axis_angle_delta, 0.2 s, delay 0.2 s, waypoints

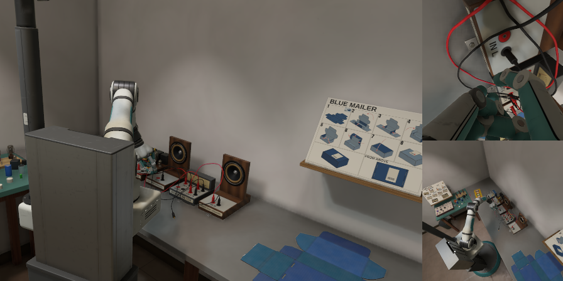R 661 192 109, 14 -51 -85, 0 -86 51, 27, tips 0 24 109, 15 -5 147, -16 -18 82, -10 13 147, -15 -5 147. Base. Camera -720 -542 787, 91 29 -30, 33 -94 9

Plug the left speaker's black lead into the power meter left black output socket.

position: -3.2 0.0 2.0; rotation: 0.02 0.69 0.72 17.8; gripper: 2.9; thumb: 0.0 0.5 -0.9; index: 0.0 -0.1 -0.1; middle: 0.3 0.2 1.2; ring: 0.0 0.1 -0.1; little: 0.1 0.0 -0.1
base: 0.0 0.0 0.0
